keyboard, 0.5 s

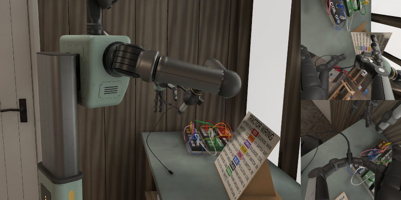R 157 362 1604, -37 75 54, 50 -33 80, 5, tips 0 -14 129, 23 95 135, 0 9 131, -23 95 135. L 116 328 1693, 52 71 -47, 68 -68 -28, 22, tips 0 20 145, 23 -101 131, 0 -19 147, -23 -103 129. Base. Camera 606, 0 19 98, 100 -1 0

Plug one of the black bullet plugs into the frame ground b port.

R> f26 w24 k3 e2 j2 x5 L> f25 s33 i5 e15 l12 x1
